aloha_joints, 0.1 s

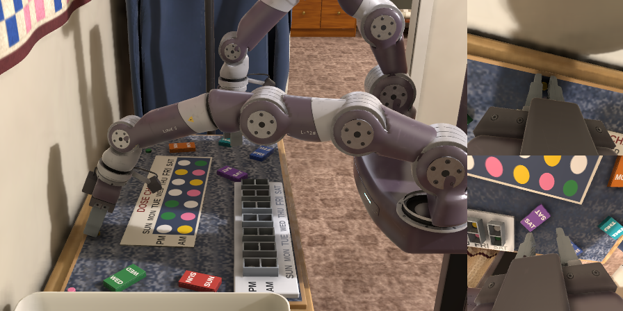R joints 4 14 20 104 0 42 -25, 426 -217 888, 1 0 -100, 35 -94 0, 41. L joints -12 70 7 33 -8 48 19, 715 74 811, 39 2 -92, 5 -100 -1, 14. Torso joints 598. Base. Camera 430 1117 1466, 0 -90 -43, -100 0 0
[-0.209, 1.216, 0.127, 0.579, -0.142, 0.832, 0.331, 0.15, 0.075, 0.241, 0.345, 1.816, -0.001, 0.731, -0.435, 0.43, 0.598, 0.000, 0.000, 0.000]

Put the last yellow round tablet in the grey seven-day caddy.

[-0.211, 1.196, 0.138, 0.596, -0.144, 0.823, 0.334, 0.13, 0.075, 0.240, 0.345, 1.816, -0.001, 0.731, -0.435, 0.43, 0.598, 0.000, 0.000, 0.000]
